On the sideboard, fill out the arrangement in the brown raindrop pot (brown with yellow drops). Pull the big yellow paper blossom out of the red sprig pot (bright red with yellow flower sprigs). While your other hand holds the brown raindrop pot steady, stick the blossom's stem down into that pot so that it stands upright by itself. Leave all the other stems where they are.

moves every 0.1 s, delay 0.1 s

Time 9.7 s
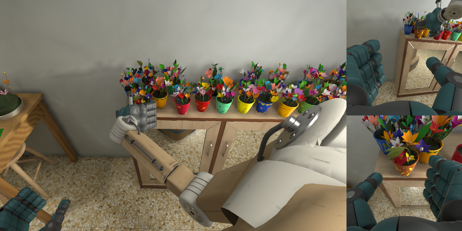C544 R457653414503548587600500496097t500437681i543560684m514560684r486560684l457560684e517623299 L396659311524503597596484477098t500563681i543440684m514440684r486440684l457440684e434629191

R501510525
R501510525
R502509521
R502508517
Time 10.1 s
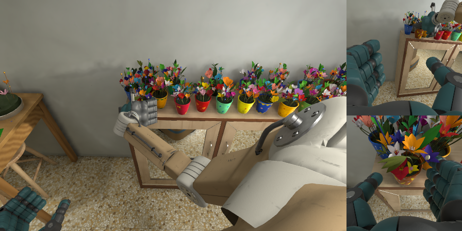C544 R458658425504549587600499496097t500437681i543560684m514560684r486560684l457560684e516619308 L396659311524503597596484477098t500563681i543440684m514440684r486440684l457440684e434629191

R501507515t500502500i500497500m500497500r500497500l500497500
R501505513i500499500m500499500r500499500l500499500
R501504510t500506500i500497500m500497500r500497500l500497500
R501501505t500501500i500499500m500499500r500499500l500499500
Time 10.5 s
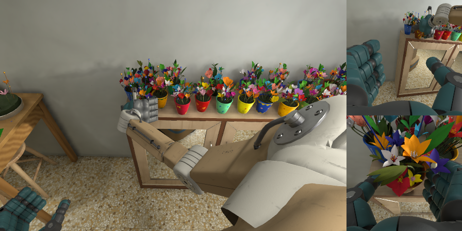C544 R458662432503548587600499496094t500439681i543559684m514559684r486559684l457559684e513615316 L396659311524503597596484477098t500563681i543440684m514440684r486440684l457440684e435629191

R502500501t500506500i500497500m500497500r500497500l500497500
Rt500499500i500499500m500499500r500499500l500499500
R501498499t500502500i500497500m500497500r500497500l500497500
Rt500506500i500493500m500493500r500493500l500493500
